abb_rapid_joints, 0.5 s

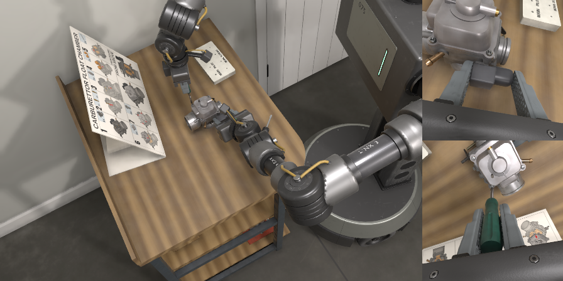R joints 111 11 -116 72 -75 26 156, 616 -151 964, 0 0 -100, 10 99 0, 20. L joints 85 17 -118 100 -5 -10 -94, 523 -86 834, 20 -79 -58, -97 -24 0, 50. Torso joints 673. Base. Camera 623 654 1989, -3 -50 -86, -96 26 -12
T_ROB_R: MoveAbsJ [111.0,10.6,-116.2,72.0,-75.2,26.3,155.9], vmax, fine, tool0;
T_ROB_R: g_MoveTo 20.1;
T_ROB_L: MoveAbsJ [85.3,16.7,-118.5,99.5,-5.4,-9.7,-94.3], vmax, fine, tool0;
T_ROB_L: g_MoveTo 50.3;
Set_torso [672.5];
Set_base [0.0,0.0,0.0];

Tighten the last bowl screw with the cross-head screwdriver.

T_ROB_R: MoveAbsJ [114.1,9.3,-122.5,74.5,-68.8,30.3,111.9], vmax, fine, tool0;
T_ROB_R: g_MoveTo 10.4;
T_ROB_L: MoveAbsJ [85.3,16.6,-118.5,99.5,-5.5,-9.9,-94.5], vmax, fine, tool0;
T_ROB_L: g_MoveTo 40.9;
